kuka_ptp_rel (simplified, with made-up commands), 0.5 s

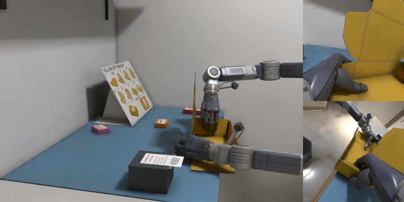R joints 27 84 -89 50 120 -75 -74, 586 -116 859, 0 0 -100, -3 100 0, 14, tips 11 38 122, 20 67 125, 3 68 125, -13 67 122, -27 65 109. L joints 40 40 -58 65 107 -28 -26, 666 110 846, 31 -81 -49, -90 -8 -42, 38, tips 28 0 125, 22 -54 126, 7 -51 115, -12 -85 122, -27 -87 109. Torso joints 493. Base. Camera 608 1221 1253, 18 -96 -21, -98 -18 1

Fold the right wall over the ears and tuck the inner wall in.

R: PTP_REL {A1 0.25, A2 0.11, A3 0.07, A4 0.30, A5 -0.02, A6 -0.07, A7 0.11}
R: GRIP(0.5)
L: PTP_REL {A1 0.13, A2 -0.06, A3 -0.07, A4 0.17, A5 -0.10, A6 0.00, A7 0.10}
L: GRIP(53.2)
L: SET_thumb({thumb_x -0.8, thumb_y 10.1, thumb_z -4.8})
L: SET_index({index_x -0.2, index_y 1.5, index_z -0.2})
